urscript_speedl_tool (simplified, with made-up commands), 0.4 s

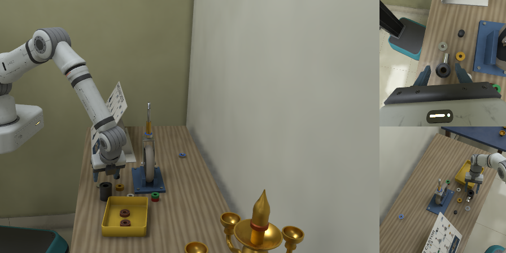R -265 677 1213, -21 87 45, 90 -1 44, 62. Camera 767, 2 36 93, 100 -6 0

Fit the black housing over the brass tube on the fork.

speedl(in_tool([-0.007, 0.000, 0.011, 0.00, 0.00, 0.00]), a=5)
rq_move(112)
